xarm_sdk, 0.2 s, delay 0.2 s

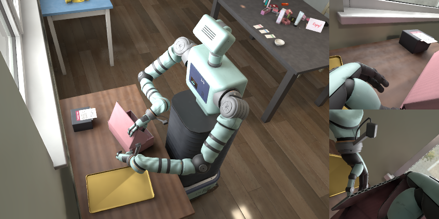R 432 18 154, 39 8 -92, 91 14 40, 54, tips 13 8 105, 17 76 105, 3 74 105. L 507 60 81, -39 -67 -62, -92 32 23, 40, tips 12 -13 105, 18 -66 105, 3 -66 105. Base. Camera 725 784 1302, -33 -57 -75, -90 42 8
right.set_servo_cartesian([432.1, 18.2, 154.3, 156.4, -1.1, 99.1])
right.set_gripper_position(572)
right.move_thumb(13.1, 7.8, 104.7)
right.move_index(17.3, 75.6, 105.5)
right.move_middle(3.5, 73.9, 105.0)
left.set_servo_cartesian([506.9, 59.9, 80.7, 159.7, -48.3, -94.0])
left.set_gripper_position(418)
left.move_thumb(12.5, -13.4, 104.6)
left.move_index(17.9, -65.8, 105.2)
left.move_middle(3.3, -65.6, 105.4)
base.move(0.0, 0.0, 0.0)

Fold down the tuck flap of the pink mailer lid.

right.set_servo_cartesian([434.2, 17.7, 153.3, 157.3, -0.9, 99.0])
right.set_gripper_position(567)
right.move_thumb(13.3, 8.3, 104.7)
right.move_index(17.2, 74.8, 105.6)
right.move_middle(3.5, 73.1, 105.0)
left.set_servo_cartesian([508.8, 59.4, 79.3, 159.6, -48.3, -93.9])
left.move_thumb(12.3, -13.4, 104.6)
left.move_index(17.8, -65.9, 105.3)
left.move_middle(3.3, -65.5, 105.4)
base.move(-0.3, -0.1, 0.0)
